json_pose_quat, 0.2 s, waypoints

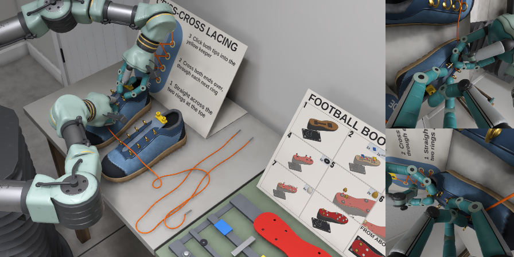R 502 86 102, 50 65 -57, -71 -7 -70, 8, tips 0 25 113, 5 2 144, -6 3 144. L 535 109 131, -53 -15 -83, -55 -69 47, 21, tips 0 -28 101, 12 -7 147, -12 -7 146. Base. Camera 461 -954 1000, 18 69 -70, 97 -26 0
{"right": {"position": [0.502, 0.086, 0.102], "rotation": [0.465, -0.730, 0.501, -0.024], "gripper": 0.008, "thumb": [0.000, 0.025, 0.113], "index": [0.005, 0.002, 0.144], "middle": [-0.006, 0.003, 0.144]}, "left": {"position": [0.535, 0.109, 0.131], "rotation": [0.175, 0.889, -0.356, -0.229], "gripper": 0.021, "thumb": [0.000, -0.028, 0.101], "index": [0.012, -0.007, 0.147], "middle": [-0.012, -0.007, 0.146]}, "base": [0.000, 0.000, 0.000]}

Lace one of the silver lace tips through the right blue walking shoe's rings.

{"right": {"gripper": 0.014, "thumb": [0.000, 0.024, 0.113], "index": [-0.011, 0.001, 0.134], "middle": [0.010, 0.000, 0.135]}, "left": {"position": [0.532, 0.107, 0.127], "rotation": [0.176, 0.890, -0.352, -0.228], "thumb": [0.000, -0.028, 0.100], "index": [0.012, -0.007, 0.146], "middle": [-0.011, -0.007, 0.146]}}
